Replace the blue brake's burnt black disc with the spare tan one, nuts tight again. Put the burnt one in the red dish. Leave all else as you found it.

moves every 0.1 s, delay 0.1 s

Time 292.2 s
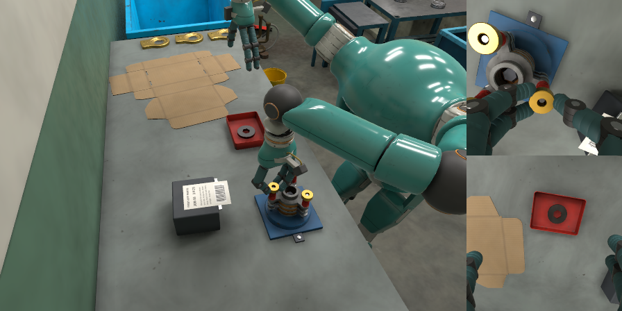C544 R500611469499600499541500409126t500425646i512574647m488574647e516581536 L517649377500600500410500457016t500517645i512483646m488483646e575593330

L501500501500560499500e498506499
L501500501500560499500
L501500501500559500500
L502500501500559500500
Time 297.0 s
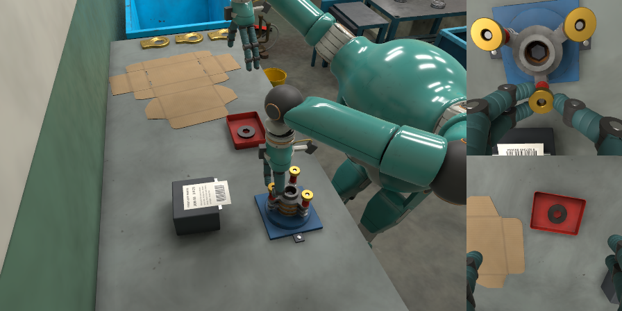C544 R500611469499600499541500409126t500425646i512574647m488574647e516581536 L518649376500600500499500400016t500516645i512483646m488482646e577589331

L500500501499559500500
L500500501499559499500
L500499501499559499500e498506499
L500499501500559500500
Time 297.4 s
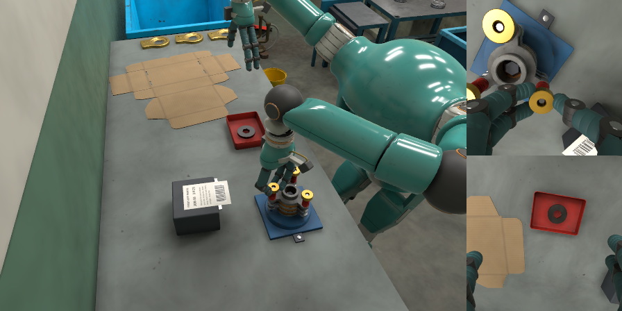C544 R500611469499600499541500409126t500425646i512574647m488574647e516581536 L517649376500600500421500438016t500516645i512483646m488482646e576593330

L501499501500560500500
L501500501499560499500
L501500501499559499500e498506499
L502499501499559500500
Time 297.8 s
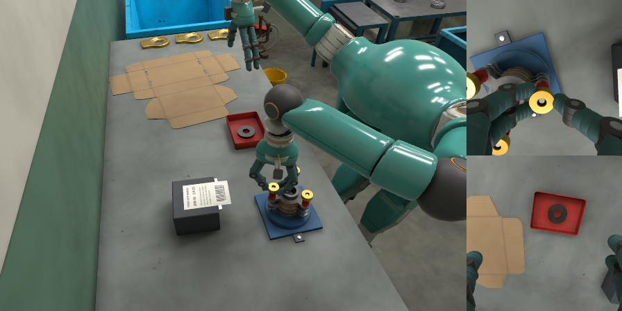C544 R500611469499600499541500409126t500425646i512574647m488574647e516582536 L517649377500600500403500523016t500516645i512483646m488483646e574597329

L502500500500559500500
L502500500499559499500
L502500500499559499500e499505499
L502499499499559499500
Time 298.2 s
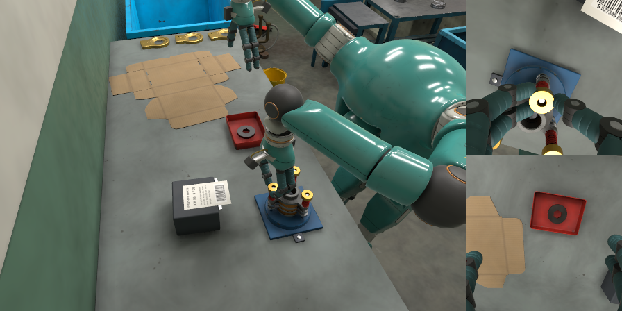C544 R500611469499600499541500409126t500425646i512574647m488574647e516582536 L518649377499600500457500590016t500516645i512483646m488483646e574600329

L502499499499559499500
L502500498500559500500
L502500498500559500500e501506497
L501499498499559500500
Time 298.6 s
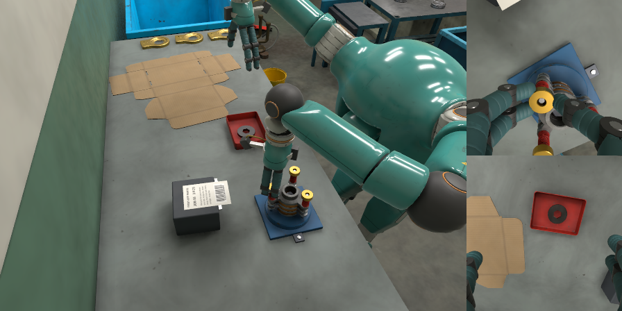C544 R500611469500600499541500409126t500425646i512574647m488574647e516582536 L518649378499600500544500590016t500516645i512483646m488483646e573603328

L501500498499559499500
L501500498499559499500t500484493i500513495m500512496
L500499498499559500500t500494498i500504499m500504499e500504499
L500500498499551500500t500501500i500499500m500499500
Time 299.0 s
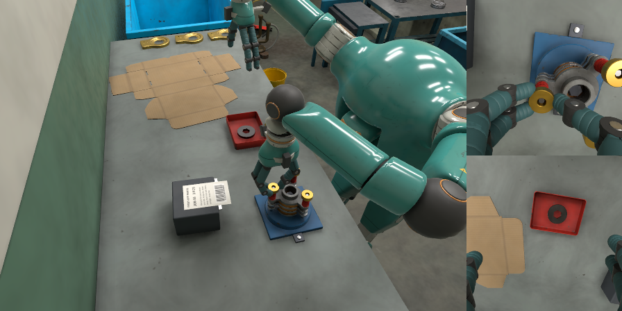C544 R500611469499600499541500409126t500425646i512574647m488574647e516581536 L519649377500600500598500521016t500516645i512483646m488482646e573606328

L500500499500509500500t500502500i500498500m500498500
L500500500500465500500t500503500i500497500m500497500
L500500500500445500500t500504500i500496500m500497500e501492501
L500500501501441500500t500507500i500495500m500495500
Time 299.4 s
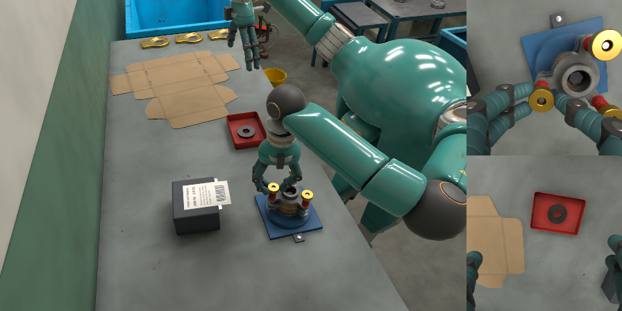C544 R500611469499600499541500409126t500425646i512574647m488574647e516581536 L519649377500600500600500506022t500519645i512480647m488480647e573606328

L499500501501441501500m500497500
L499500501500441501500t500504500m500498500
L499500500500441500500i500499500e503491502
L499500500501441501500
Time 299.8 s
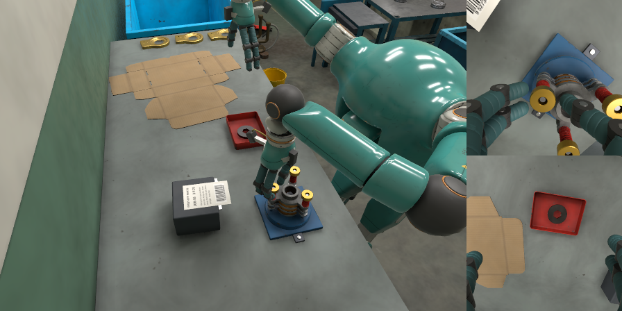C544 R500611469499600499541500409126t500425646i512574647m488574647e516582536 L518649377500600500558500581032t500525645i512476647m488476647e573604328

L499499500501441501500
L500500500501441500500
L499500500501441500500e503491501
L499500500500441501500
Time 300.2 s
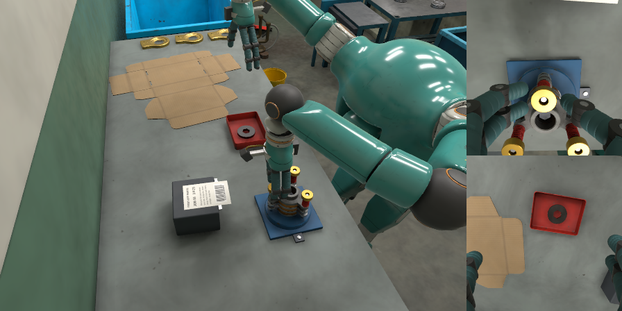C544 R500611469499600499541500409126t500425646i512574647m488574647e516581536 L518649377500600500473500596033t500526645i512475647m488476647e574600328

L499499500500441501500
L499500499501441500500
L500501499501441500500e501493502
L500500499500441500500
